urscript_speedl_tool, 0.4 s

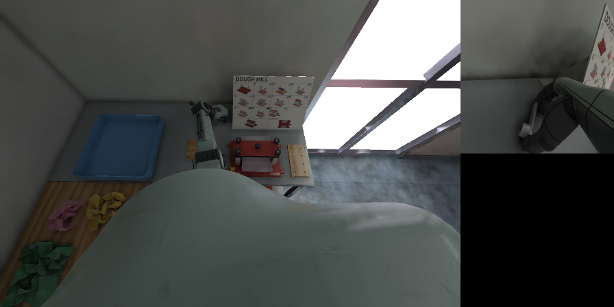R -81 878 681, -9 99 10, 76 0 66, 81, tips 20 6 149, 31 105 151, 8 108 150, -13 49 77. Base. Camera 1699, 0 89 45, 100 0 0

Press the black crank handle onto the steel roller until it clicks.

speedl(in_tool([0.017, 0.001, -0.134, 0.00, 0.00, 0.00]), a=5)
rq_move(111)
set_thumb([0.001, 0.018, -0.009])
set_index([-0.002, -0.013, -0.004])
set_middle([-0.002, -0.011, -0.003])
set_ring([0.000, 0.000, -0.006])
set_base([0.000, 0.000, 0.000])
